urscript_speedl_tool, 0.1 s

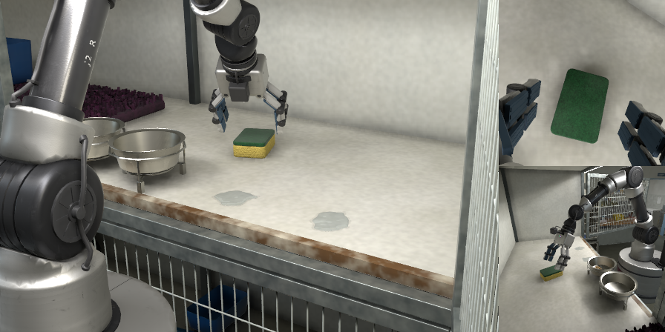R -6 368 1260, 11 85 52, 98 0 -21, 103. Camera 433, -1 34 94, 100 3 0

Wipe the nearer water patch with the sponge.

speedl(in_tool([-0.016, -0.007, 0.065, 0.00, 0.00, 0.00]), a=5)
rq_move(58)
